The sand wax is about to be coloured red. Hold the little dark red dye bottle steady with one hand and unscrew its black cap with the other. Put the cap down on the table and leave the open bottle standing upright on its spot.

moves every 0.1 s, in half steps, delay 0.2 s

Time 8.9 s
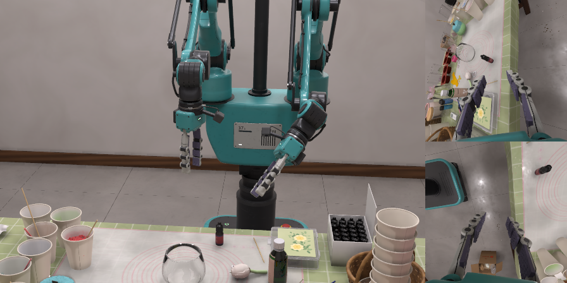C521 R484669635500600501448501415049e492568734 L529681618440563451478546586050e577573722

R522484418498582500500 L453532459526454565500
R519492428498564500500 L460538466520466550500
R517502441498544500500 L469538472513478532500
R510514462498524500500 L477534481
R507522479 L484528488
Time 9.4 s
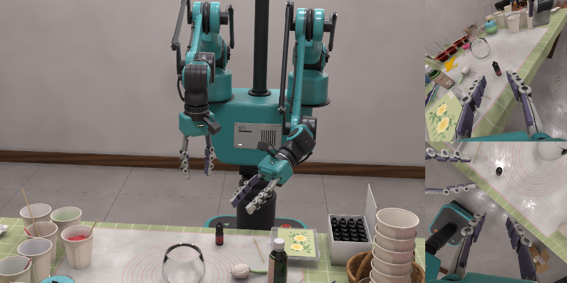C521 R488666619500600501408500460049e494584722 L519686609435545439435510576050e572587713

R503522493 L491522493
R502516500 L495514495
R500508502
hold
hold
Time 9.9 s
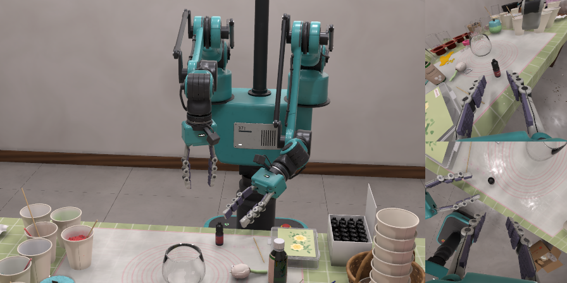C521 R489670611500600500403500475049e494592718 L515694605435541436430500571050e569595710

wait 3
L500494502
R501494504
L501494504
hold
hold
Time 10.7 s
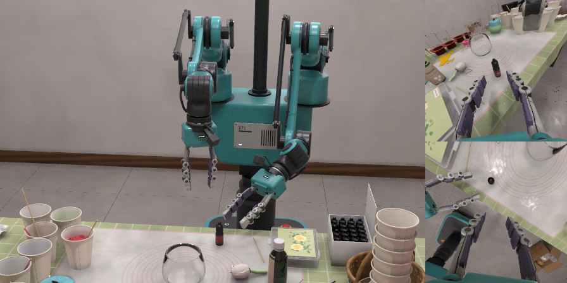C521 R489671611500600500403500474049e494592718 L515694605435541436430500571050e569595709

hold
L491504493500500500488
L481514483
L467528471
L460534464
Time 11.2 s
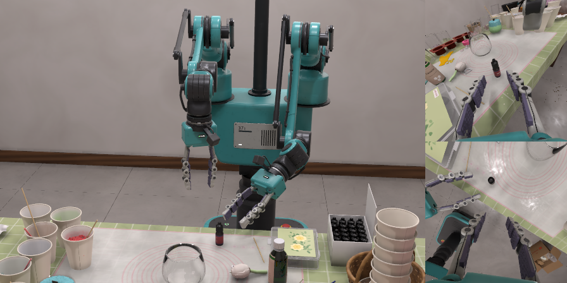C521 R489671612500600500403500474049e494592718 L514694605435541436430500571050e569595709

L458534464
L463526467
L474518478
L483510484498500500462
hold
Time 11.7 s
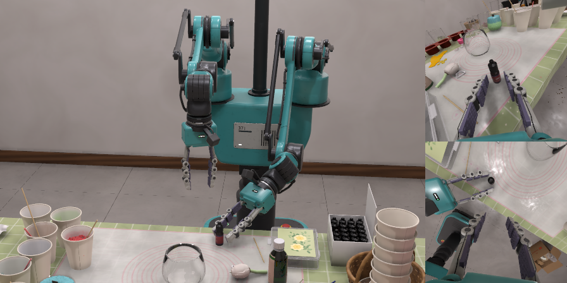C521 R489671612500600500403500474049e494592718 L506702597435541436430500572038e565606707

hold
hold
L500496502
hold
R502496502 L500494502
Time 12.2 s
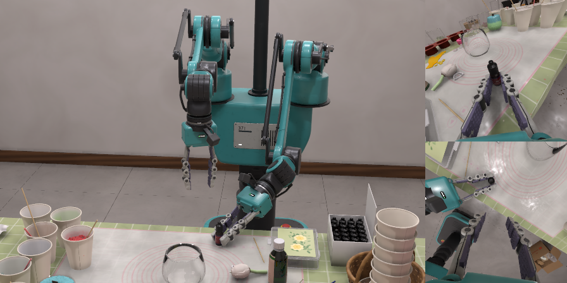C521 R489671612500600500403500474049e494592718 L504703596435540436430500572019e564609706

R510496500 L499486508
R520496499 L497478519
R534498497 L493480544
R542498495 L490486564
R542500495 L489494573
R538498496 L488496565
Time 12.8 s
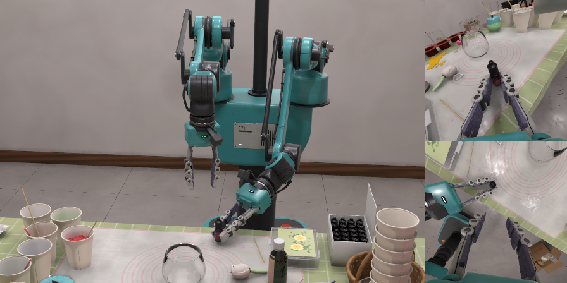C521 R492671611500600500403500474049e495593718 L504701598435541436430500571019e564606707

R528498500 L491498548
R518498499 L495496531
R508498501 L499496518
L497496509
R502496502
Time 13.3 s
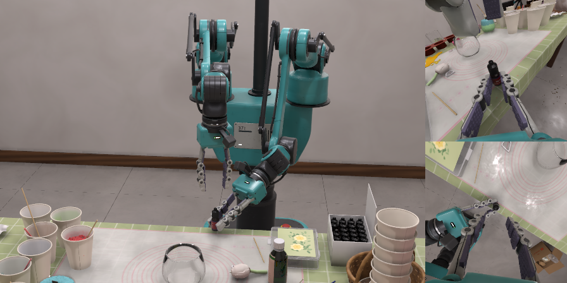C521 R499671610500600500403500474049e498595717 L502701611435540436430500571019e561600710

hold
hold
hold
R501510504500500500480
R501524504
R500544502
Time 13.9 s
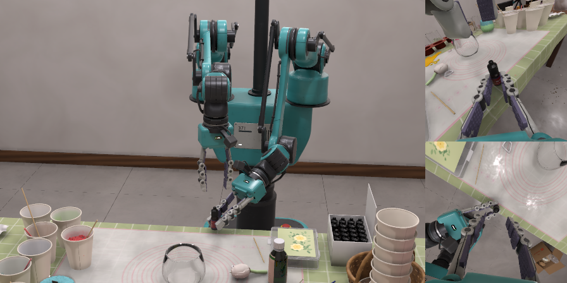C521 R500671610500600500403500474049e499595717 L501700611435541436430500572019e561600710

R500558502
R498562502
R499558504
R500548502
R500538502
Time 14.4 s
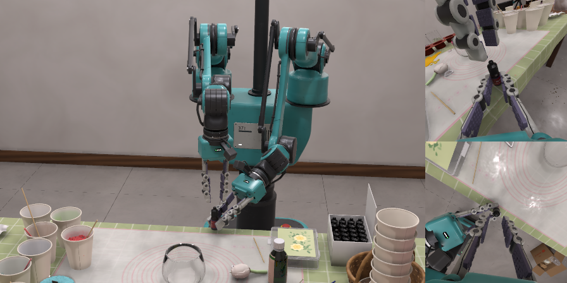C521 R500681610500600500403500474029e499598715 L501701611435541436430500572019e561600710

R500526502
R500516502500500500470
hold
hold
hold
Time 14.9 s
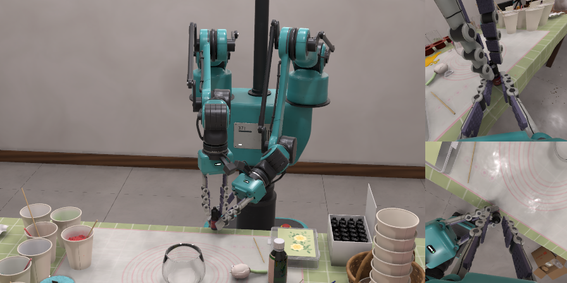C521 R500689610500600500403500474029e499602714 L501701611435541436430500572019e561600710

hold
hold
R501498504500458500500
R501498504500416500500
R501496504500382500500
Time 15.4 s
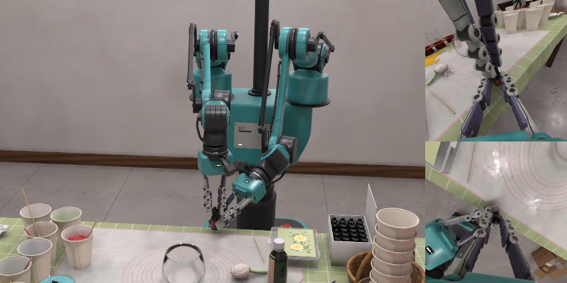C521 R500690610500600500404500474018e498602714 L501700611435540436430500572019e561600710

R502496502500374500500
R502496502500370500500
R502496502500378500510
R500498502500412500509
hold
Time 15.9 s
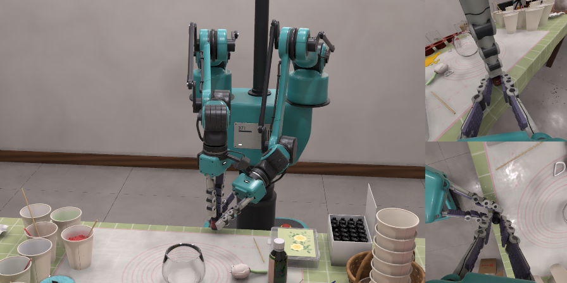C521 R500690610500600500456500410018e499602714 L502701611435540436430500571019e561600710

hold
R500496502500504500500
R500496502500542500500
R500496502500584500500
R500496502500616500500
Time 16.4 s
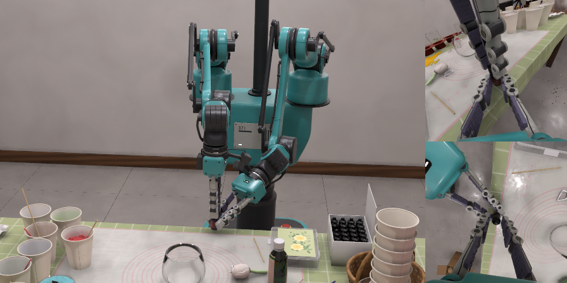C521 R500690610500600500483500401027e499602714 L501701611435541436430500572019e561600710

R500496502500626500500
R500496502498628500500
R500496502498622500473
R501496504498588500500
hold
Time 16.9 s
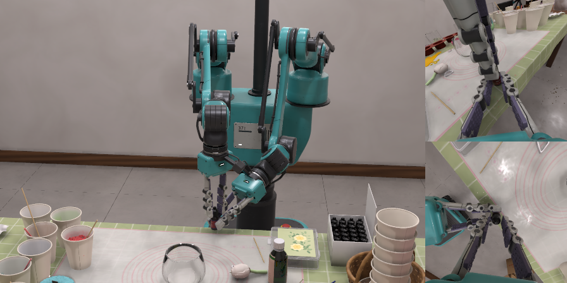C521 R500690610500600500415500448027e499602714 L501701611435541436430500572019e561600710

hold
R502496502
hold
R502496502500492500500
R500496502500454500500
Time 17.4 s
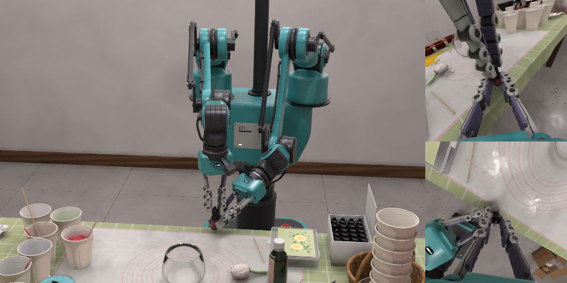C521 R500690610500600500403500475018e499601714 L501700611435540436430500571019e561600710

R500496502500410500500
R500496502500376500500
R500496502500364500500
R502496502500362500500
R502496502500360500500
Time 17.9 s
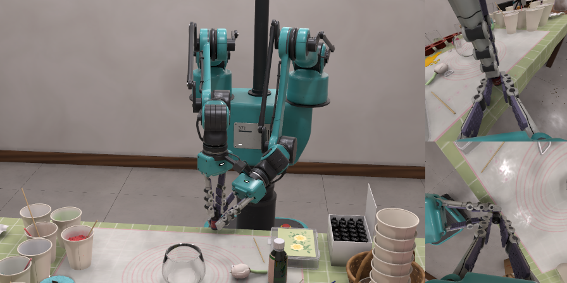C521 R499690610500600500429500430018e498601714 L502700611435540436430500571019e561600710

R502496502500360500500
R502496502502360500500
R502496502502360500500
R503496504500360500500
R503496504500360500500
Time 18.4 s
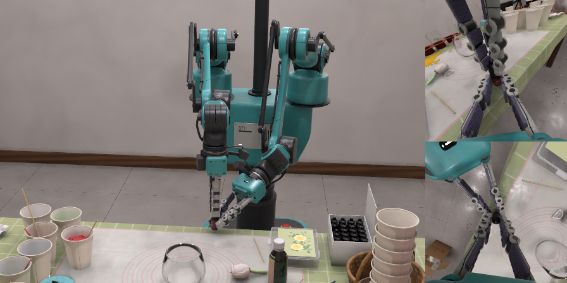C521 R499690610500600500524500403018e498601714 L502700611435540436430500571019e561600710

R503496504500360500500
R503496504500360500500
R500496502500360500500 L500498500
R501496504500360500500
R501496504500360500500
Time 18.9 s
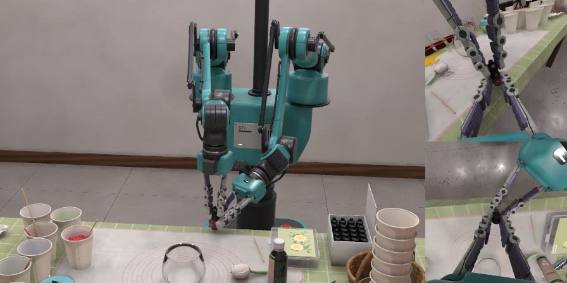C521 R500690610500600500592500462018e498601714 L502700612435540436430500571019e561600710

R501496504500360502500
R500496502500360502500
R500496502500360502500
R500496502502360500500
R501496504500362500500
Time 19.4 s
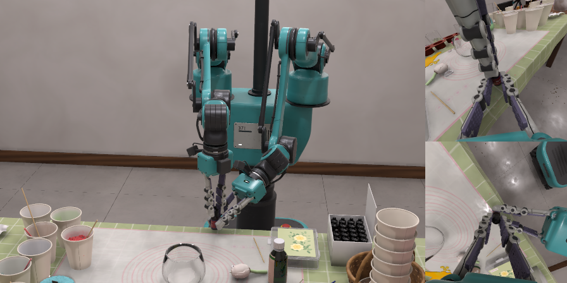C521 R500690610500600500573500568018e499601714 L501701612435540436430500572019e561600710

R501496504500362500500
R501494504500360500500
R500494502500360502500
R500496502500360500500
R500496502500360500500
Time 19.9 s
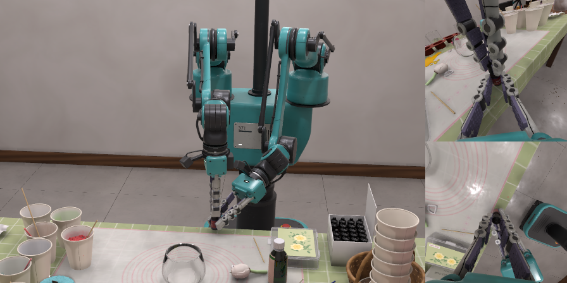C521 R500690610500600500479500598018e498601714 L501701612435540436430500572019e561600710

R500496502500360500500
R500494502500368500500
R500490502500406500500
R500486502500450500500
R500486502
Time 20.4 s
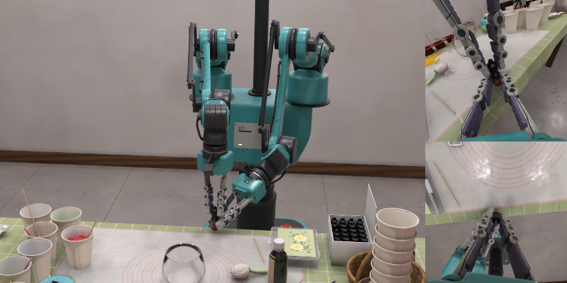C521 R500689610500600500406500534018e498602714 L502701611435541436430500572019e561600710

hold
hold
hold
R500486502
R498472502
R492452501
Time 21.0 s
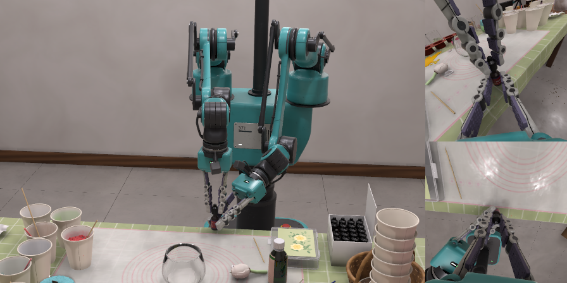C521 R500688610500600500402500521018e498601714 L501701611435541436430500572019e561600710

R480442499498504500500
R450454492494514501500
R423476484490526500500 L500496500
R408508480488534500500 L501496494
R410530480488536500500 L503496483
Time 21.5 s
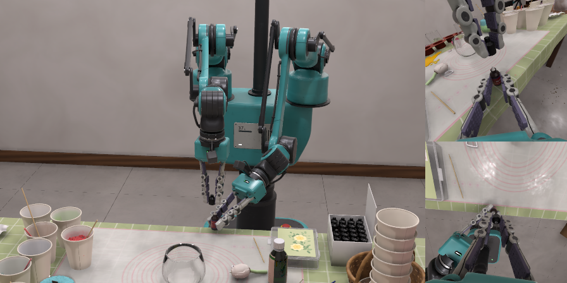C521 R498681610500600500403500522018e497598716 L502701611435540436430500572019e561600710

R429550485490530500500 L507496469
R446558488492522501500 L509496456
R467562493494512501500 L510496450
R481560497 L512496449
R494554501 L511496454
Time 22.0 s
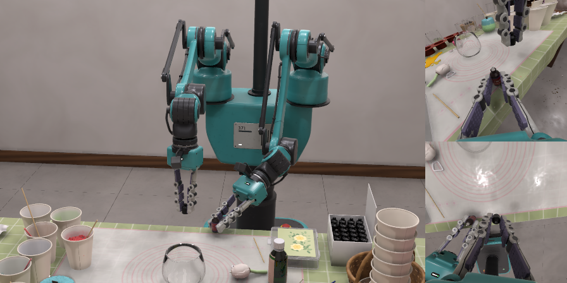C521 R479687605499600492411503545018e490601715 L502701607435541436430500572019e562602709

R498546502 L510498460
R500538502 L508504470
R500530502 L505508481
R502520502 L503510491
R502512502500500500520 L502508498500500500525
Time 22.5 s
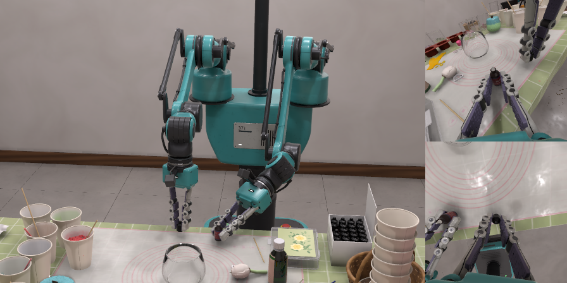C521 R476698605499600490412503547018e488607713 L504701597435541436430500572019e564606707

hold
hold
hold
hold
hold
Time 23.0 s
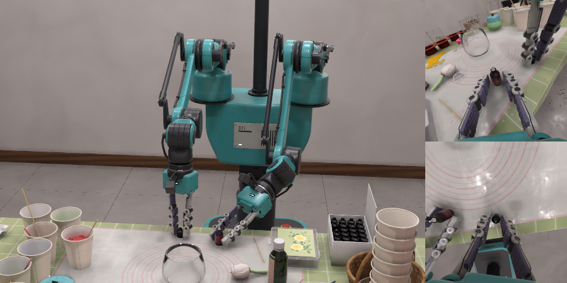C521 R477702604499600491412503547033e488609713 L504703596435541436430500572043e564609706

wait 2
R501482504 L510488511
R501466504 L520478521
R501440504 L538460537
R500416502 L550442551
R500392502 L558418558
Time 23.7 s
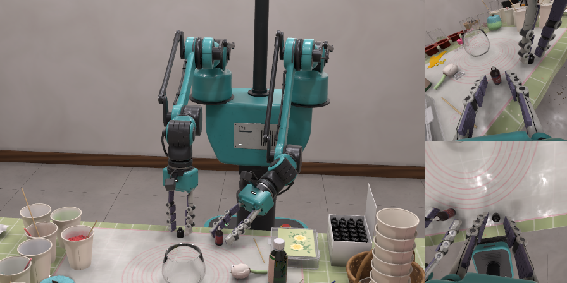C521 R477700605499600491412503547038e488608713 L505702597435541436430500572044e565607707

R502382502 L558402560
R503396504 L548410549
R502422502 L534430535
R500456502 L519460517
hold
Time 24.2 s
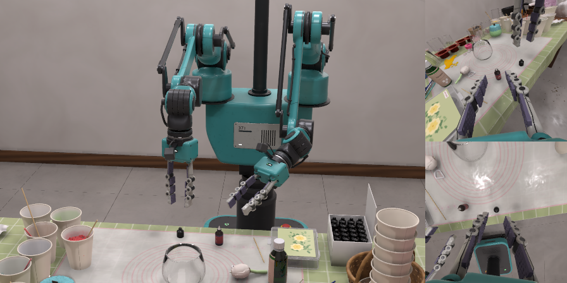C521 R477678605499600491412503547038e489598716 L517685609435541436430500572044e571588713

hold
L500496502
hold
hold
hold
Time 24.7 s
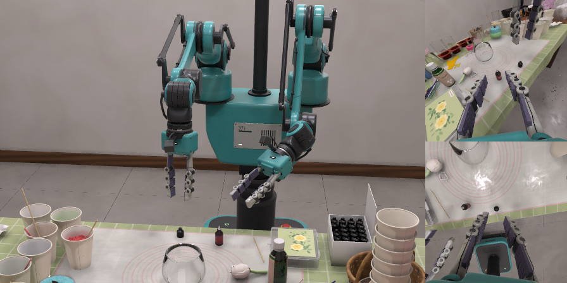C521 R477675605499600491412503547038e489596717 L519682610435541436430500572044e572583715

hold
hold
hold
L500496502
hold
